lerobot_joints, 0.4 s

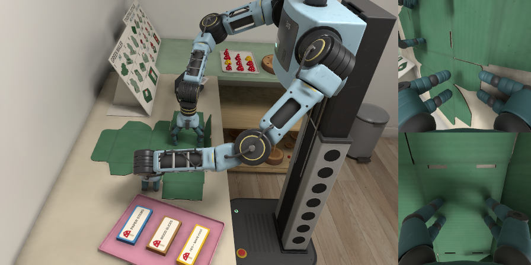R joints 67 16 -108 85 68 -65 -102, 404 -30 777, 0 -1 -100, -100 3 0, 74, tips 19 -46 131, 19 45 131, -19 45 131, -19 -44 131. L joints 33 21 -31 51 75 -74 -93, 517 151 776, -1 -64 -77, 2 77 -64, 41, tips 19 28 113, 19 -29 113, -19 -28 113, -19 28 113. Torso joints 760. Base. Camera 403 959 1558, -4 -80 -60, -100 1 5
{"right_j1.pos": 67.3, "right_j2.pos": 16.4, "right_j3.pos": -108.2, "right_j4.pos": 84.6, "right_j5.pos": 68.3, "right_j6.pos": -65.0, "right_j7.pos": -101.9, "right_grip.pos": 67, "right_thumb_x.pos": 18.6, "right_thumb_y.pos": -45.6, "right_thumb_z.pos": 131.5, "right_index_x.pos": 18.6, "right_index_y.pos": 45.1, "right_index_z.pos": 131.3, "right_middle_x.pos": -18.6, "right_middle_y.pos": 45.2, "right_middle_z.pos": 131.0, "right_ring_x.pos": -18.6, "right_ring_y.pos": -44.5, "right_ring_z.pos": 131.1, "left_j1.pos": 33.0, "left_j2.pos": 20.8, "left_j3.pos": -30.7, "left_j4.pos": 51.3, "left_j5.pos": 74.6, "left_j6.pos": -74.3, "left_j7.pos": -93.4, "left_grip.pos": 36, "left_thumb_x.pos": 18.6, "left_thumb_y.pos": 28.4, "left_thumb_z.pos": 112.6, "left_index_x.pos": 18.6, "left_index_y.pos": -28.5, "left_index_z.pos": 113.2, "left_middle_x.pos": -18.6, "left_middle_y.pos": -28.5, "left_middle_z.pos": 112.9, "left_ring_x.pos": -18.6, "left_ring_y.pos": 28.4, "left_ring_z.pos": 112.6, "t1.pos": 759.9, "forward.pos": 0.0, "left.pos": 0.0, "turn_left.pos": 0.0}

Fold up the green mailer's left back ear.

{"right_j1.pos": 66.3, "right_j2.pos": 16.3, "right_j3.pos": -108.5, "right_j4.pos": 83.6, "right_j5.pos": 68.0, "right_j6.pos": -63.6, "right_j7.pos": -102.3, "right_grip.pos": 68, "right_thumb_x.pos": 18.6, "right_thumb_y.pos": -45.6, "right_thumb_z.pos": 130.5, "right_index_x.pos": 18.6, "right_index_y.pos": 46.2, "right_index_z.pos": 132.0, "right_middle_x.pos": -18.6, "right_middle_y.pos": 42.2, "right_middle_z.pos": 132.0, "right_ring_x.pos": -18.6, "right_ring_y.pos": -44.4, "right_ring_z.pos": 132.0, "left_j1.pos": 32.5, "left_j2.pos": 21.2, "left_j3.pos": -30.6, "left_j4.pos": 54.2, "left_j5.pos": 74.6, "left_j6.pos": -75.0, "left_j7.pos": -91.3, "left_grip.pos": 37, "left_thumb_x.pos": 18.6, "left_thumb_y.pos": 28.3, "left_thumb_z.pos": 112.6, "left_index_x.pos": 18.6, "left_index_y.pos": -28.6, "left_index_z.pos": 113.1, "left_middle_x.pos": -18.6, "left_middle_y.pos": -28.6, "left_middle_z.pos": 112.8, "left_ring_x.pos": -18.6, "left_ring_y.pos": 29.2, "left_ring_z.pos": 113.4, "t1.pos": 758.9, "forward.pos": 0.0, "left.pos": 0.0, "turn_left.pos": 0.0}
